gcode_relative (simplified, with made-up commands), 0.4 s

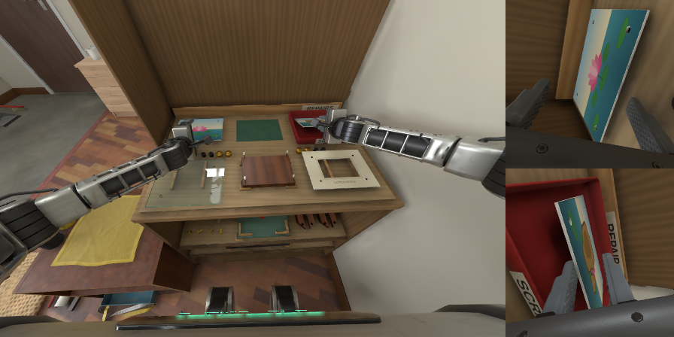R 672 -287 869, 88 3 -48, 48 2 88, 30. L 626 215 858, 92 4 -38, -38 -2 -93, 90. Base. Camera 116 -2 1272, 63 -1 -78, -2 -100 0

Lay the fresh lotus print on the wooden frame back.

T1 G91 G1 X3.0 Y0.0 Z-4.8 A0.1 B3.9 C0.0 S29.8
T2 G91 G1 X6.0 Y1.8 Z-2.1
